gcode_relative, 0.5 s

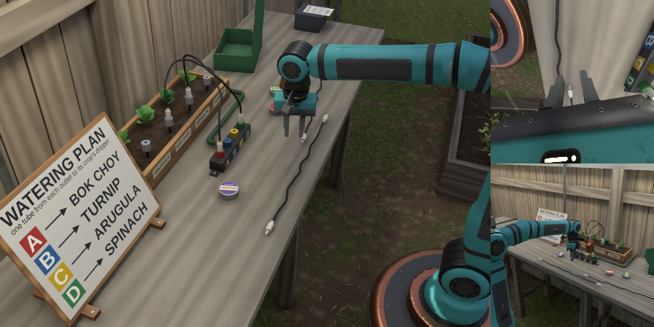R 606 29 950, -1 -5 -100, 93 36 -2, 28. Camera 187 1104 1778, 36 -68 -64, -88 -47 0

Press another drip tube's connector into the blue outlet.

G91 G1 X-14.1 Y-42.7 Z-29.0 A18.3 B5.9 C-3.9 S28.3
